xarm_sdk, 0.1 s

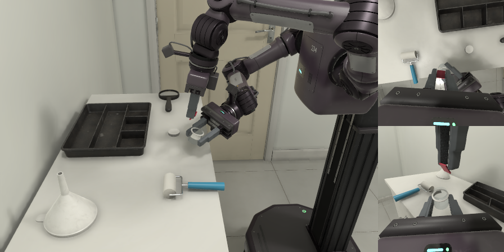R 527 259 68, 75 63 -20, 66 -71 25, 36. L 539 271 156, 19 -5 -98, -22 -98 1, 21. Camera 575 1001 530, -3 -87 -50, -100 4 0
right.set_servo_cartesian([527.3, 258.8, 68.1, 128.2, -71.6, 92.9])
right.set_gripper_position(280)
left.set_servo_cartesian([539.0, 270.5, 156.2, 179.5, -11.3, -12.6])
left.set_gripper_position(164)

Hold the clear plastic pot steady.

right.set_servo_cartesian([526.6, 258.5, 71.8, 112.3, -70.8, 104.6])
right.set_gripper_position(206)
left.set_servo_cartesian([520.5, 267.3, 148.4, 179.9, -9.5, -11.2])
left.set_gripper_position(143)
